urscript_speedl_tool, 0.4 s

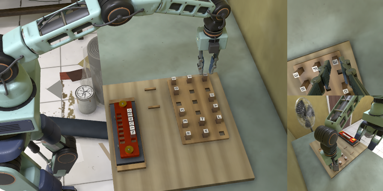R 227 1074 987, 0 100 0, 100 0 8, 26. Base. Camera 1162, 0 78 62, 100 0 0

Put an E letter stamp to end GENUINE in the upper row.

speedl(in_tool([0.000, 0.000, 0.046, 0.00, 0.00, 0.00]), a=5)
rq_move(207)
set_base([0.000, 0.000, 0.000])
